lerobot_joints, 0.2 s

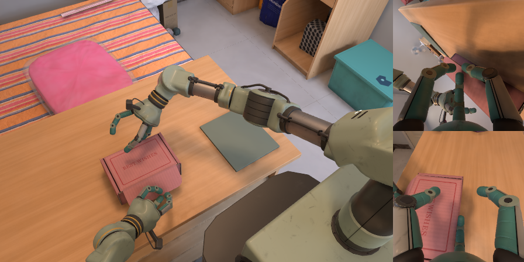R joints 65 4 -60 41 125 -79 71, 624 95 107, -4 79 -62, 86 -29 -42, 80, tips 0 -48 146, 42 24 147, -39 29 146. L joints 28 54 -61 118 69 -28 -19, 430 94 52, 39 -78 -49, -4 52 -85, 12, tips 0 16 148, 12 -7 147, -11 -4 146. Torso joints 357. Base. Camera 28 287 943, 48 -37 -80, -59 -80 2
{"right_j1.pos": 65.5, "right_j2.pos": 3.9, "right_j3.pos": -60.3, "right_j4.pos": 41.3, "right_j5.pos": 124.6, "right_j6.pos": -78.5, "right_j7.pos": 71.2, "right_grip.pos": 56, "right_thumb_x.pos": 0.0, "right_thumb_y.pos": -47.5, "right_thumb_z.pos": 146.4, "right_index_x.pos": 41.5, "right_index_y.pos": 23.9, "right_index_z.pos": 146.5, "right_middle_x.pos": -39.0, "right_middle_y.pos": 28.6, "right_middle_z.pos": 146.2, "left_j1.pos": 28.1, "left_j2.pos": 53.6, "left_j3.pos": -61.0, "left_j4.pos": 118.1, "left_j5.pos": 68.8, "left_j6.pos": -28.1, "left_j7.pos": -18.7, "left_grip.pos": 8, "left_thumb_x.pos": 0.0, "left_thumb_y.pos": 15.9, "left_thumb_z.pos": 147.6, "left_index_x.pos": 12.0, "left_index_y.pos": -7.1, "left_index_z.pos": 146.6, "left_middle_x.pos": -11.2, "left_middle_y.pos": -3.7, "left_middle_z.pos": 145.7, "t1.pos": 356.7, "forward.pos": 0.0, "left.pos": 0.0, "turn_left.pos": 0.0}

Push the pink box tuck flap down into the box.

{"right_j1.pos": 65.3, "right_j2.pos": 4.0, "right_j3.pos": -60.4, "right_j4.pos": 41.7, "right_j5.pos": 124.6, "right_j6.pos": -78.4, "right_j7.pos": 71.6, "right_grip.pos": 56, "right_thumb_x.pos": 0.0, "right_thumb_y.pos": -47.8, "right_thumb_z.pos": 146.4, "right_index_x.pos": 41.9, "right_index_y.pos": 24.0, "right_index_z.pos": 146.5, "right_middle_x.pos": -41.9, "right_middle_y.pos": 23.8, "right_middle_z.pos": 146.4, "left_j1.pos": 30.7, "left_j2.pos": 54.1, "left_j3.pos": -61.1, "left_j4.pos": 119.4, "left_j5.pos": 69.8, "left_j6.pos": -29.8, "left_j7.pos": -19.2, "left_grip.pos": 10, "left_thumb_x.pos": 0.0, "left_thumb_y.pos": 13.7, "left_thumb_z.pos": 146.8, "left_index_x.pos": 12.4, "left_index_y.pos": -7.2, "left_index_z.pos": 146.8, "left_middle_x.pos": -17.2, "left_middle_y.pos": -2.7, "left_middle_z.pos": 147.7, "t1.pos": 356.7, "forward.pos": 0.0, "left.pos": 0.1, "turn_left.pos": 0.0}
